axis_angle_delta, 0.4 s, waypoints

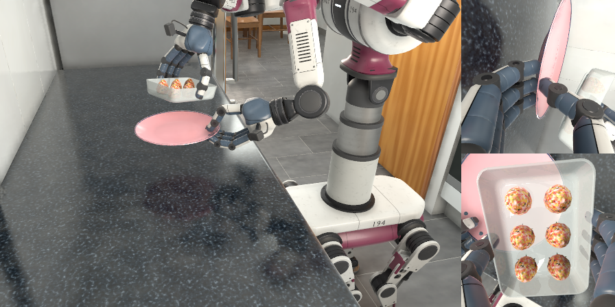R 638 155 1089, 34 24 -91, 57 -82 0, 101, tips 0 -57 146, 23 61 147, 0 61 147, -23 61 147. L 586 271 1017, 85 -37 -37, 34 -16 93, 0, tips 0 9 144, 23 -6 145, 0 -6 145, -23 -6 145. Camera 742 1092 1417, -20 -85 -48, -97 23 1

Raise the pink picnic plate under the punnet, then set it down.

right position: 0.9 1.0 0.0; rotation: -0.02 -0.07 1.00 4.6; gripper: 8.6; thumb: 0.0 3.0 -0.1; index: 0.0 -1.8 0.2; middle: 0.0 -1.7 0.2; ring: 0.0 -1.7 0.2
left position: -0.9 -5.5 0.2; rotation: -0.05 0.02 -1.00 5.9; thumb: 0.0 -2.5 -1.5; index: 0.0 1.1 -0.5; middle: 0.0 1.1 -0.5; ring: 0.0 1.1 -0.5
